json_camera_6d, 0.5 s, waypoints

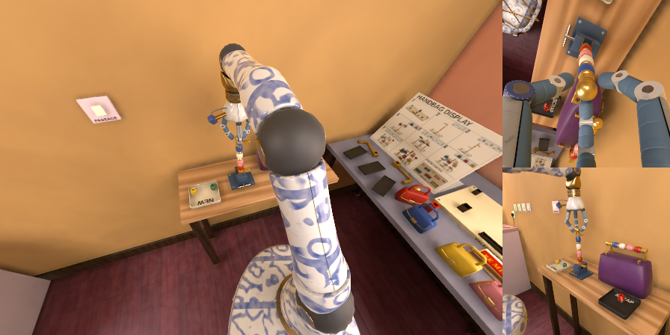R -46 -108 654, -1 65 76, -19 -75 64, 32, tips 0 -24 146, 21 12 146, -21 12 146. Camera 676, 0 -66 -76
{"arm": {"position": [-0.046, -0.108, 0.654], "rotation": [-0.982, 0.138, -0.129, -0.188, -0.747, 0.637], "gripper": 0.032, "thumb": [0.000, -0.024, 0.146], "index": [0.021, 0.012, 0.146], "middle": [-0.021, 0.012, 0.146]}}

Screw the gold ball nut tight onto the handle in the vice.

{"arm": {"position": [-0.047, -0.107, 0.654], "rotation": [-0.350, 0.711, -0.610, -0.937, -0.270, 0.223], "gripper": 0.032, "thumb": [0.000, -0.024, 0.146], "index": [0.021, 0.012, 0.146], "middle": [-0.020, 0.012, 0.146]}}
